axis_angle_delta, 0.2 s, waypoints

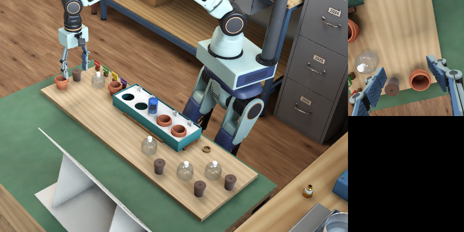R 625 -175 136, 0 0 -100, 97 24 0, 80. Base. Camera 1220 1326 1230, -46 -63 -63, -84 53 9

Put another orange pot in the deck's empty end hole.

position: 2.3 -4.0 -1.5; rotation: -0.81 -0.59 0.00 0.5
base: 0.0 0.0 0.0
